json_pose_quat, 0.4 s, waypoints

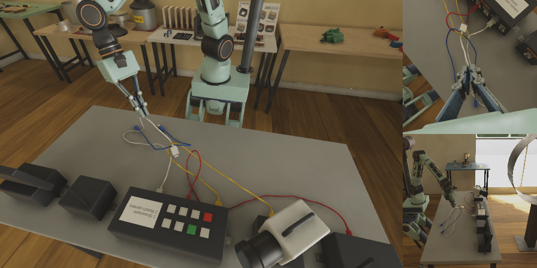R 414 -190 1012, 17 34 -93, 89 -46 -1, 3. Base. Camera 841 112 1398, -68 -15 -72, -22 98 0
{"arm": {"position": [0.414, -0.190, 1.012], "rotation": [0.104, -0.838, -0.510, -0.162], "gripper": 0.003}, "base": [0.000, 0.000, 0.000]}

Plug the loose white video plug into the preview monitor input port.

{"arm": {"position": [0.414, -0.188, 1.012], "rotation": [0.103, -0.838, -0.511, -0.161], "gripper": 0.000}}
